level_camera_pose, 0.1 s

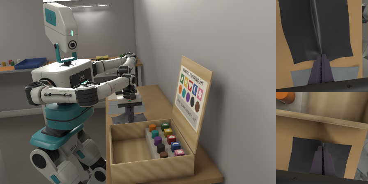R -70 596 1171, 0 100 0, -99 0 -14, 2. L -100 597 1376, 0 100 1, -99 0 -15, 2. Base. Camera 642, -2 33 94, 100 5 0
R483649543500600500401500486002 L475649594500600501401500485002 B500500500

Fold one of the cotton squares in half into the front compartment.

R483648543500600500401500486000 L475648594500600500401500485000
